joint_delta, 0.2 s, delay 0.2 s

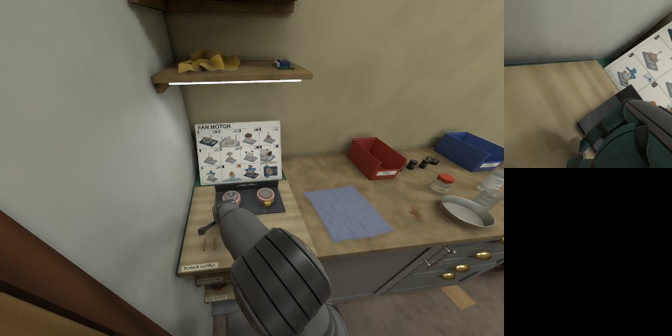R joints -86 19 -63 125 26 12 -4, 447 183 35, 0 0 -100, 98 18 0, 5, tips 14 26 104, 14 49 106, 5 38 53. Torso joints 541. Base. Camera 24 143 626, 77 -15 -62, -20 -98 0

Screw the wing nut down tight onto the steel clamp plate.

R607431505472475549406495t500506498i500494498m500500502 B500500500
